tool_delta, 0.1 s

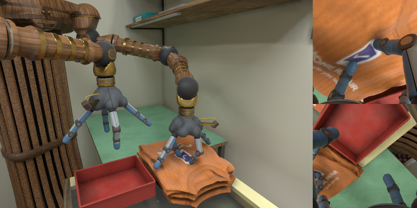R -169 299 645, 0 100 0, -43 0 90, 129, tips 0 -75 179, 146 0 158, 0 74 179, -146 0 157. L 103 428 705, -2 100 -1, 61 0 -79, 51, tips 0 35 179, 146 0 157, 0 -35 179, -144 0 159. Base. Camera 1377, -1 28 96, 100 3 0

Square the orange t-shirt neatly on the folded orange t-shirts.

R500500500500500500501t500500500i500500500m500500500r500500500 L500500503500500500501t500500500i500500500m500500500r497500497 B500500500
